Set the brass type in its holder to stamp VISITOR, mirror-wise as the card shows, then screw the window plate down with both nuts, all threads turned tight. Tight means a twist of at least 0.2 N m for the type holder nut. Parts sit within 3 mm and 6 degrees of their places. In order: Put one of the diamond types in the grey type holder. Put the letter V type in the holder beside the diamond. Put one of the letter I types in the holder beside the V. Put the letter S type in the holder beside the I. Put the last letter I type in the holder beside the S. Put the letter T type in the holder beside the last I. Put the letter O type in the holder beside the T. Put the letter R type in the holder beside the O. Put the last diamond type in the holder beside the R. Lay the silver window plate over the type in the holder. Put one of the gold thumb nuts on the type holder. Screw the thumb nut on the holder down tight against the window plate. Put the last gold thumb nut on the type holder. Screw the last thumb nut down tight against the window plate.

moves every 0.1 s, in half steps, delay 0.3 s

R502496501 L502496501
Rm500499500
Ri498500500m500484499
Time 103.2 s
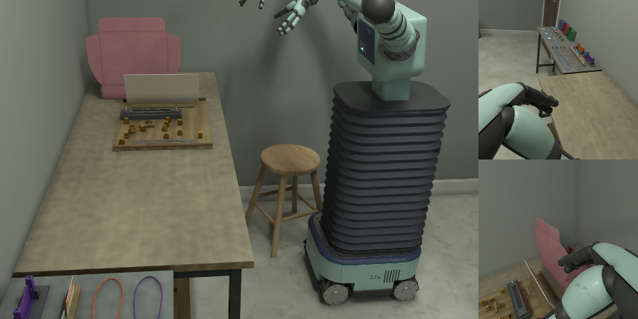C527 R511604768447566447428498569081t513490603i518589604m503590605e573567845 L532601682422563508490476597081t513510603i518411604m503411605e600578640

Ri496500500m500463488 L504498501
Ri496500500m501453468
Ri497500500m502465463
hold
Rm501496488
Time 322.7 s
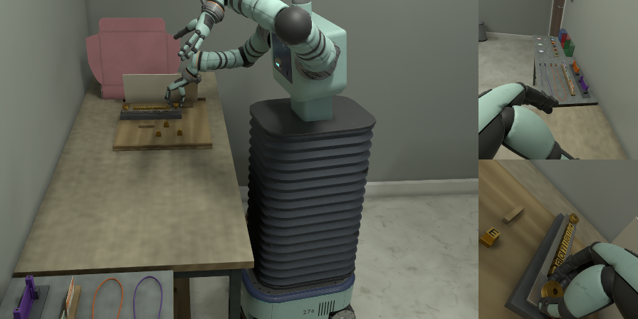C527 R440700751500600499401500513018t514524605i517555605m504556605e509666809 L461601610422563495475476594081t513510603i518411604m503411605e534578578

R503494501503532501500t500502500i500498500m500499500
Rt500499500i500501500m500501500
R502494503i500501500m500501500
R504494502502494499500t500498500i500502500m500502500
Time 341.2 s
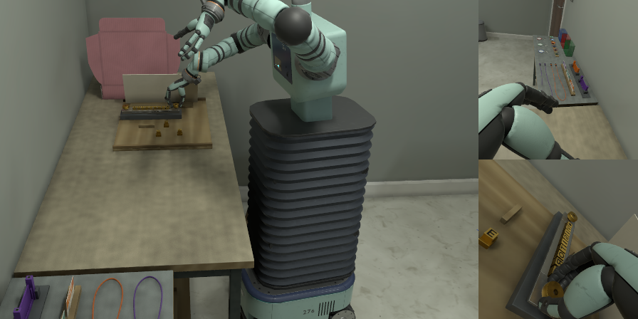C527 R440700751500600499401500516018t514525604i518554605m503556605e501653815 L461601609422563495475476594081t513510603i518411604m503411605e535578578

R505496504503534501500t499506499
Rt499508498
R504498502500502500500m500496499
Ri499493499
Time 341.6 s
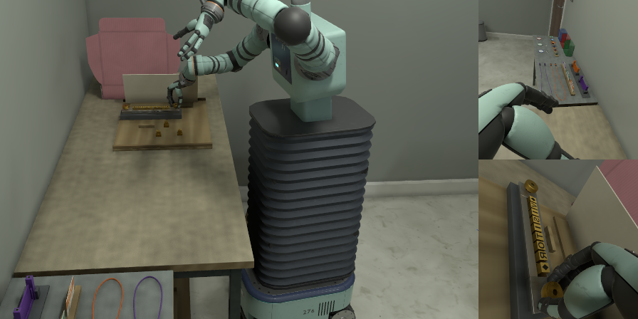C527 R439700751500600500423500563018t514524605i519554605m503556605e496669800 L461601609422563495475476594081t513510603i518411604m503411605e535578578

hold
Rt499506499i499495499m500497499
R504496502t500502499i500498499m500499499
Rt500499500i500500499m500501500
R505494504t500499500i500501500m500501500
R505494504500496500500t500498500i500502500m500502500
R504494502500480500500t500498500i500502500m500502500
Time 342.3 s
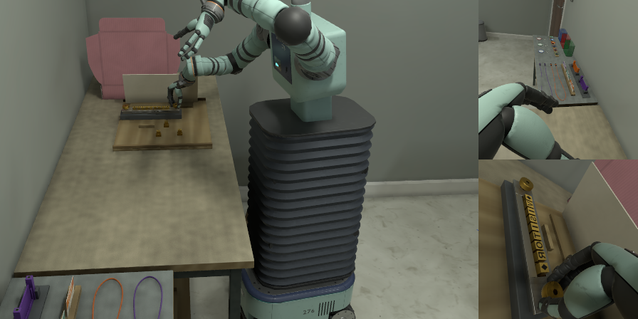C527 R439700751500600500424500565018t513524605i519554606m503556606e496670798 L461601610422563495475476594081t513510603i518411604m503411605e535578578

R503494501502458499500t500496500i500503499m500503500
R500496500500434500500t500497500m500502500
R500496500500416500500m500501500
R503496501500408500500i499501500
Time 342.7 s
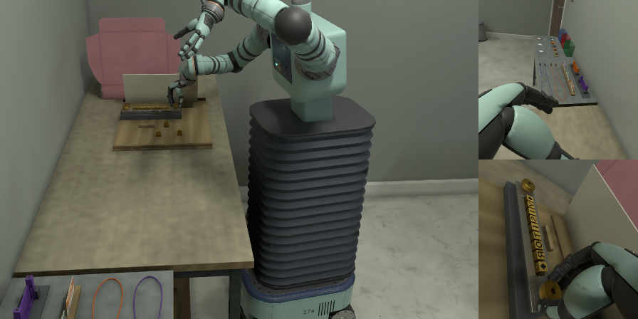C527 R440699751500600500420500560023t513522605i519557606m503558606e497668801 L461601610422563495475476594081t513510603i518411604m503411605e535578578

R503496501498404501500
R503496501498404501500m500499500
R503496498499404498500t499500500
R503496498499406498500
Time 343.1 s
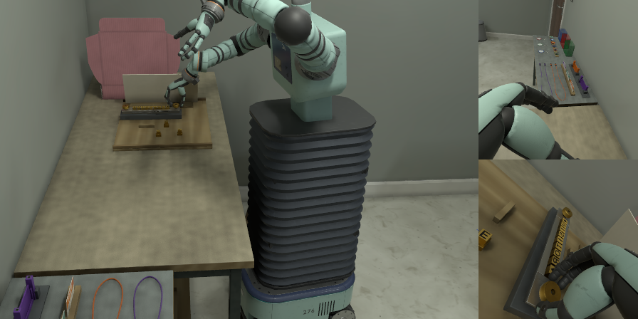C527 R440699751500600501400500506028t513519605i519559605m503560606e501653814 L461601610422563495475476594081t513510603i518411604m503411605e535578578

R501496502497412499500t499502500m500498500
R499496503498426501500t500506500i500496501m500494500
R499496503498442501500
R500498500498464501500t500505500i500495500m500494500
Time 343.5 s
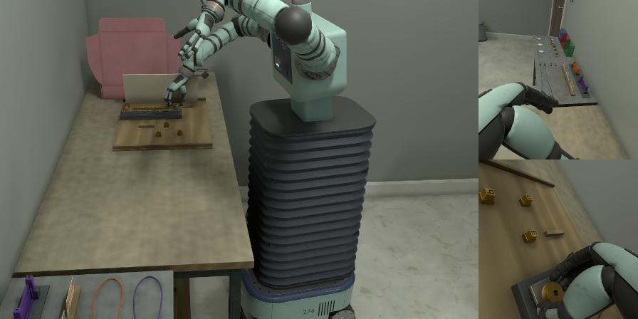C527 R441700751501600501422501437028t513519605i518560605m503559606e501634821 L461601610422563495475476594081t513510603i518411604m503411605e534578578

R502500499t500500499i500493499m500499499
R502500499500514500500t499500499i500493499
R502500499499540498500t499506499i500497499m501497499
R503498501502562499500t500511498i499497499m501496499
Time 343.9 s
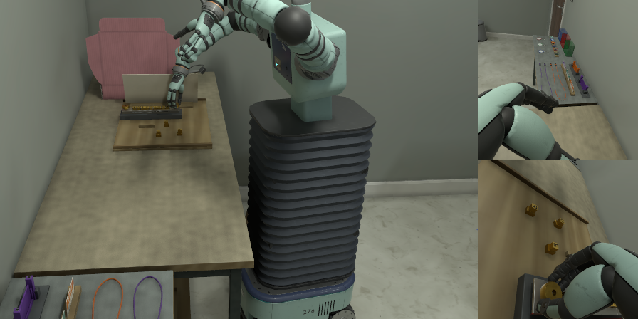C527 R440700751499600500456500410020t514522605i518556606m503555606e498630820 L461601610422563495475476594081t513510603i518411604m503411605e534578578

R504498500502578499500t501512497i499496498m500495499e518534503
R502498499498590501500
R500498500499596503500t502509498i500495499m500493498
R499498503499596503500t501508498
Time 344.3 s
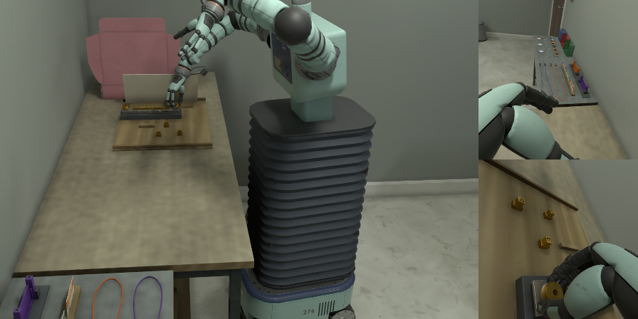C527 R440700751500600501434501425019t513523605i518554605m504555606e499629821 L461601609422563495475476594081t513510603i518411604m503411605e535578578

R499496503500594500500
R501498502500594500500t499507498m500494498
R503498501501594502500t499506499i499496499m500495499
R503496501503582501500m501495498
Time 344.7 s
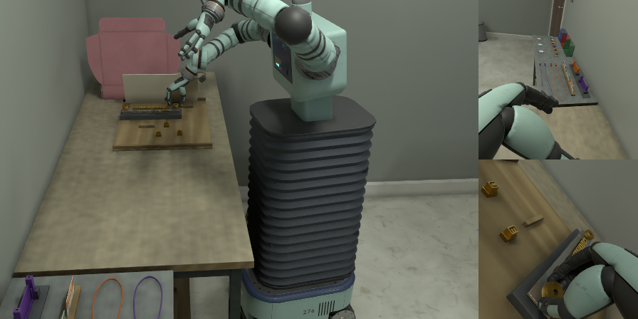C527 R440700751500600500401500485017t514524604i518554606m503555606e502645818 L461601610422563495475476594081t513510603i518411604m503411605e535578578

R504496502502564499500m501495498
R504496502500538500500t500503499i500498499m500498499
R503496501500514500500t500500499i501500500m499500500
R506494501t500499500i500501500m499501500
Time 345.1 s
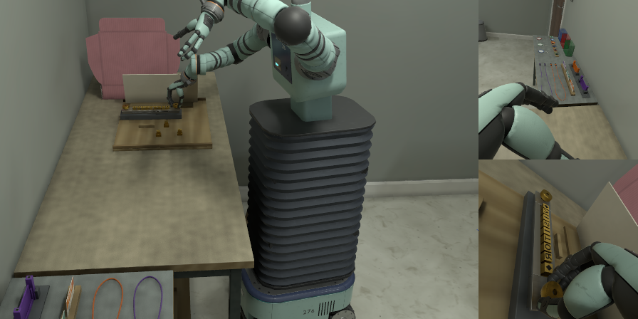C527 R439700751499600500414500551018t514524605i518554606m503554606e497664805 L461601610422563495475476594081t513510603i518411604m503411605e535578578

R506494501502500499500t500499500i500502500m500502500
R503496501502484499500t500498500i500502500m500502500
R502496499500462500500t500496500i500503500m500504500
R502494499500438500500t500497500i500503500
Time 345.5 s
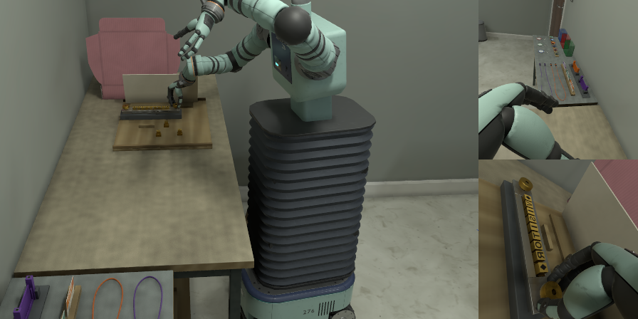C527 R440700751499600499424500565020t514523604i519555606m503556606e496669800 L461601610422563495475476594081t513510603i518411604m503411605e535578578

R503496501500418500500
R503496501500408500500t499500500i499501500
R503496501500406500500m501500499
R502496499497406499500
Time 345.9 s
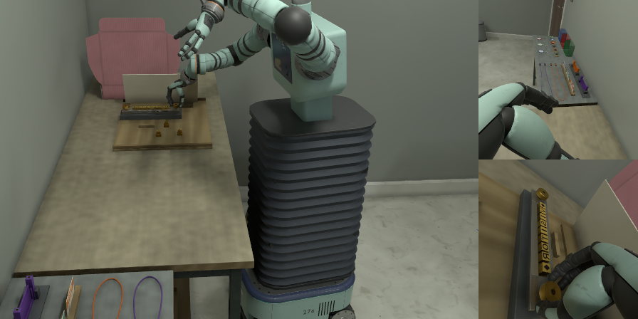C527 R440699751500600500409500542027t514519605i519559606m503559606e497662807 L461601610422563495475476594081t513510603i518411604m503411605e535578578

R503496498497404499500t499500500
R504496500499406498500
R501496502499410498500t499501500i500498500m500499500
R499496503498422501500t500505500i500493500m500495500
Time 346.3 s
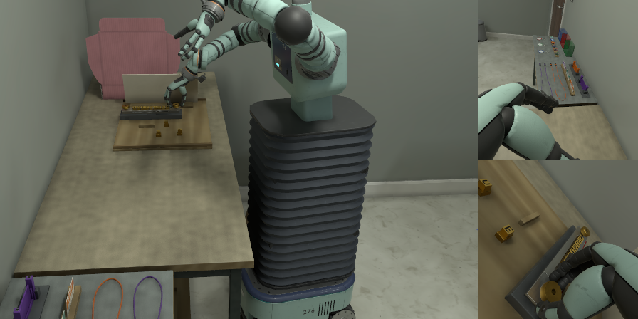C527 R440699751500600501404500473028t514519605i518560606m503560605e502643819 L461601610422563495475476594081t513510603i518411604m503411605e535578578

R498496501497438502500
R500498500497458499500t500505500i500493499m500495500
R502500499t499500500i500498499m500495500
R502500499500510500500t499502499i500496499m500499500
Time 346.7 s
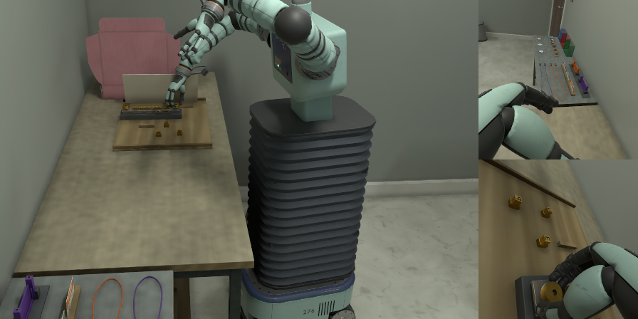C527 R440700751500600501441501419025t513521605i518558606m504558605e499629821 L461601610422563495475476594081t513510603i518411604m503411605e534578578

R503500501501534502500t500507498i500494498
R504498500500556500500t501511497i499492498m500499498e513504506
R503498498500574500500t501510498m500497499e521542503
R502498499500584500500t501507499i499494499m500496499
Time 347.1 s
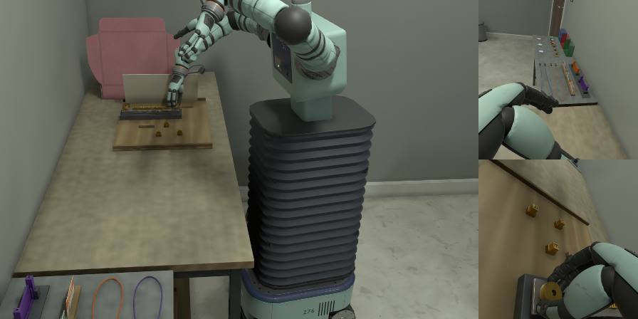C527 R440700751500600500454500411021t513521605i518554606m503554606e498629820 L461601610422563495475476594081t513510603i518411604m503411605e535578578

R499496503500592500500m500496499
R499498503501596502500i500494498
R499498503501596502500m500495498
R501498502501596502500e481596446
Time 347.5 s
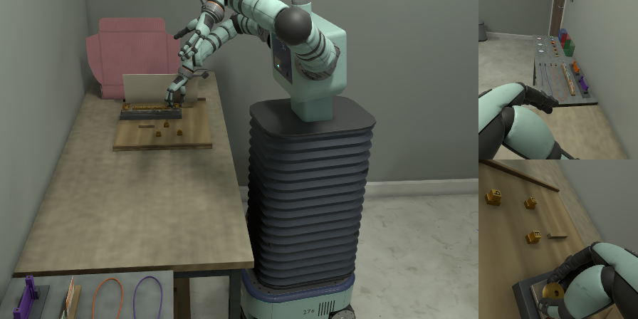C527 R440700751501600500416501446018t513524604i518553605m503556606e502635821 L461601610422563495475476594081t513510603i518411604m503411605e535578578

R502498503500594500500
R504498502500586500500
R504498502503568501500
R503498501503546501500
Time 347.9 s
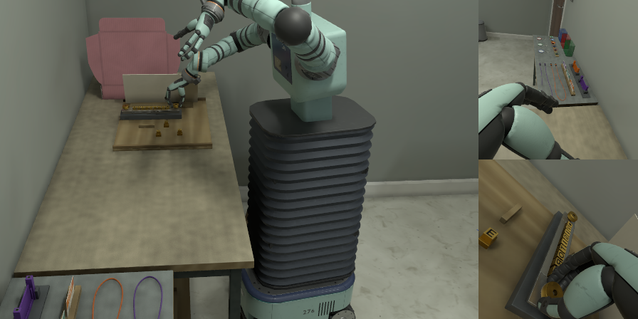C527 R440700751500600500401500517017t514524605i519553605m503555605e500654813 L461601609422563495475476594081t513510603i518411604m503411605e535578578

R506498501502522499500t498507498m501497499
hold
hold
R504496502t498506499i499495499m500497499
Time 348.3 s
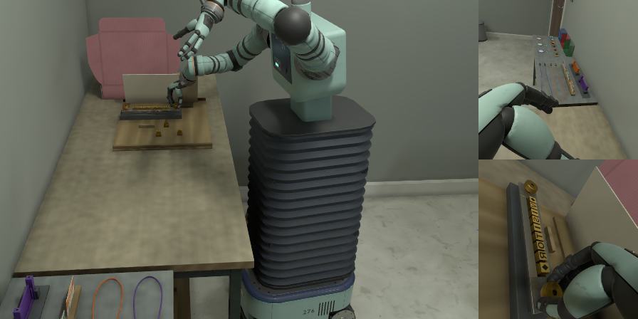C527 R439700751499600500423499564017t515524605i519553605m503555605e496669800 L461601609422563495475476594081t513510603i518411604m503411605e535578578

Rt499502500i500498500m500499500
R506494501t500499500i500501500m500501500
R506494501499496498500i500501500
R503494501499478498500t500498500i500502500m500502500
R503496501500454500500t500498500m500502500
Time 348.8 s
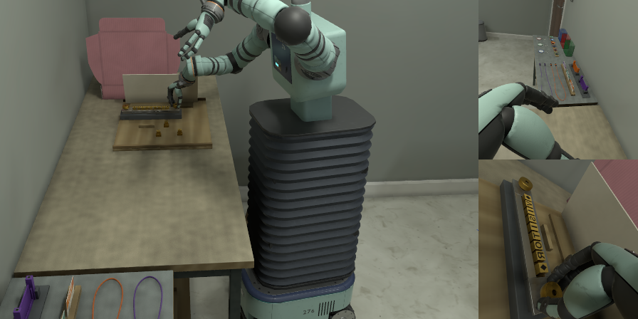C527 R439700751499600500424499566018t515523605i519554606m504555605e496670799 L461601609422563495475476594081t513510603i518411604m503411605e535578578

R503496501500430500500t500496500i500503500m500503500
R503496501500414500500
R502496499500406500500t500498500
R502496499499404498500t499500500
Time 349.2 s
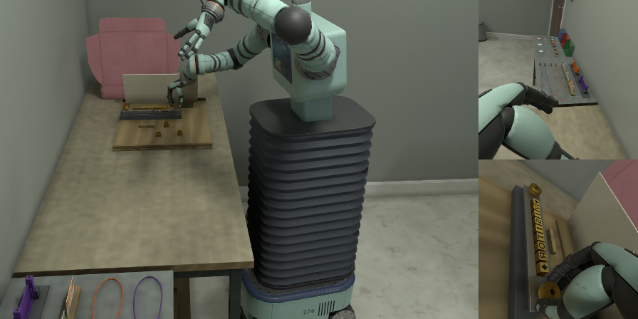C527 R440699751500600500414500551023t515521605i519556606m504557606e497665804 L461601610422563495475476594081t513510603i518411604m503411605e535578578

R502498499499404498500i499501500
R504498500497404499500t498501500
R504496500497406499500
R501494502498412501500t499504500i499495500m500497500
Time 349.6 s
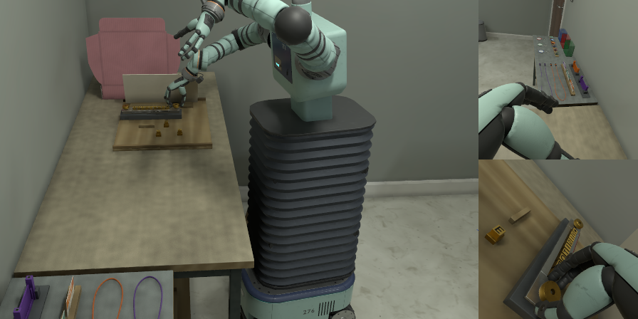C527 R440699751500600501401500485028t515519605i519559606m504559606e502647818 L461601610422563495475476594081t513510603i518411604m503411605e535578578

R498494501498426501500t500506500i500492500m500494500
R498498501497444499500t500506500i500492500
R500500500497468499500t500501500i500497499m500494500
Rt499504498i500494498m500499499
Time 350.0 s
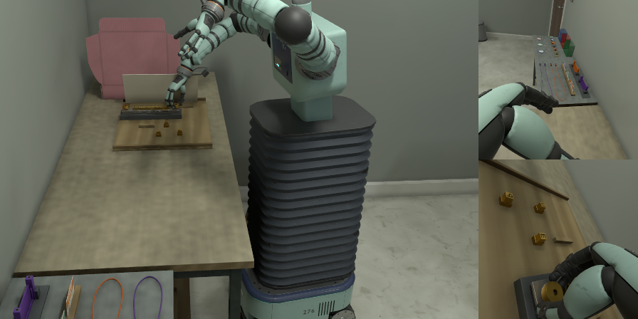C527 R440700751500600501435501424026t513520605i518559606m504559606e500630821 L461601610422563495475476594081t513510603i518411604m503411605e534578578

R503500501500518500500t499509498i499492498m500499499
R503500501502542499500t500510497
R503498498502562499500t500510498i499492498m500498499e518522506
R502498499500578500500t501510498m500497499
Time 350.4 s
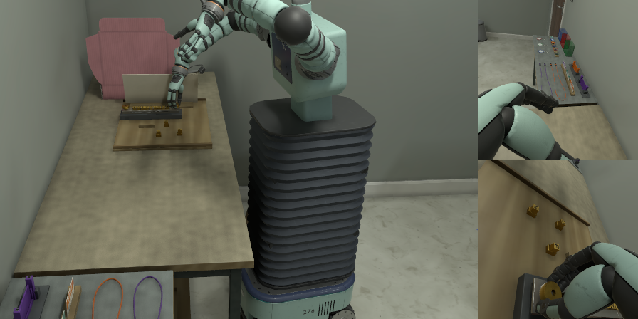C527 R440700751500600500457500410020t514521605i518554606m504554606e498630820 L461601610422563495475476594081t513510603i518411604m503411605e535578578

R499498503499588503500e526574496
R499498503499594503500m500496499
R499498503501596502500
R499498503501596502500
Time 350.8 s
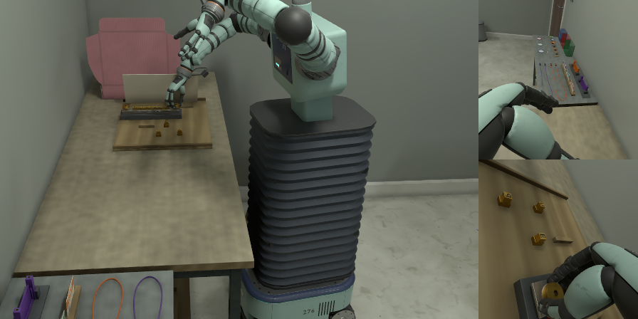C527 R440700751501600500422501437018t512524604i518553606m504555605e501633821 L461601609422563495475476594081t513510603i518411604m503411605e535578578

R499498503501596502500
R502498503500594500500t500508498
R502498503501580502500t499506498i500494498m500497499
R502498503503564501500
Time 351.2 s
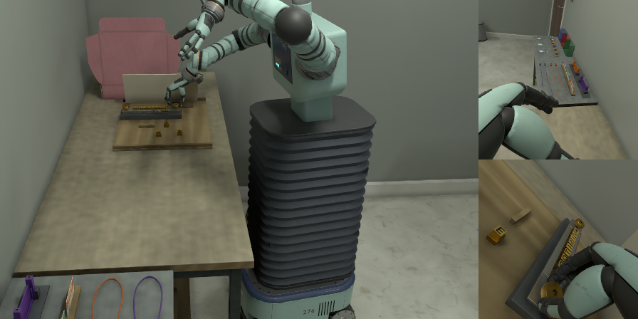C527 R440700751500600500400500504018t514524605i518554606m504555605e502652815 L461601609422563495475476594081t513510603i518411604m503411605e535578578

R504496502502540499500t500503499i500498499m500499499
Rt500501500i499501500m500501500
R504494502t501499500i499501500m500501500
Rt501498500i499502500m500501500
